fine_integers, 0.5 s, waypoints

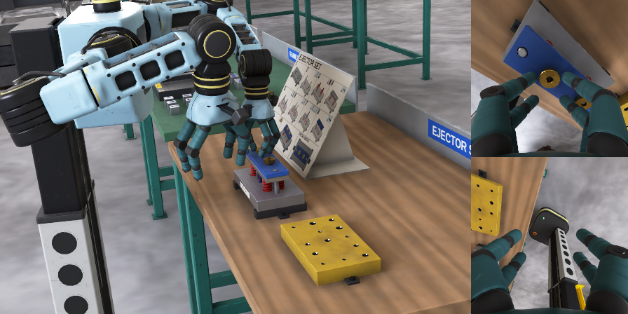R 245 -435 1117, -7 12 -99, -86 -52 0, 70, tips 19 -44 131, 19 43 131, -19 43 131, -19 -43 131. L 369 89 949, -6 -6 -100, 76 -65 -1, 31, tips 19 24 131, 19 -24 131, -19 -23 131, -19 23 131. Base. Camera 227 -1545 1521, 5 94 -34, 99 -8 -8
24465,-43487,111722,-26670,15085,1871,7036,1877,-4352,13051,1857,4304,13098,-1857,4283,13101,-1857,-4289,13094,36874,8900,94855,28281,12960,-1190,3136,1907,2357,13066,1857,-2399,13107,-1857,-2305,13055,-1857,2287,13081,0,0,0

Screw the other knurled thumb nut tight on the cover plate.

24459,-43495,111711,-26678,15091,1856,7074,1876,-4367,13051,1857,4316,13095,-1857,4294,13099,-1857,-4350,13088,38753,8653,94871,16138,26192,-621,3118,1909,2362,13062,1857,-2394,13098,-1857,-2275,13074,-1857,2258,13049,6,-9,3
